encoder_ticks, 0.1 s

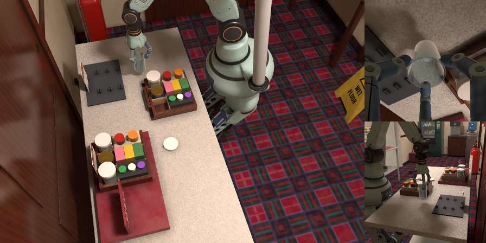R joints 12 14 122 3 36 -132, 374 -82 122, 1 0 -100, -47 88 0, 51, tips 0 -32 146, 30 17 146, -28 17 146. Torso joints 255. Base. Camera 432 1053 1260, -13 -54 -83, -97 23 0
2184,2203,3432,2084,2454,545,51,0,-32,146,30,17,146,-28,17,146,255,0,0,2048

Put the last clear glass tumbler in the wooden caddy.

2184,2196,3430,2083,2465,545,36,0,-17,142,12,7,140,-13,7,140,255,0,0,2048
